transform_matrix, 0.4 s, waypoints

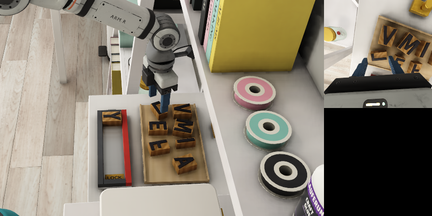R 693 205 57, 1 1 -100, 46 -89 0, 59. Camera 654 -685 893, 4 72 -70, 100 0 6
matrix: 0.888 0.460 0.012 0.693 0.459 -0.888 0.006 0.205 0.013 0.000 -1.000 0.057; gripper: 0.059

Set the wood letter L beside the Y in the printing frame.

matrix: 0.880 0.475 0.011 0.695 0.475 -0.880 0.006 0.203 0.013 0.000 -1.000 0.037
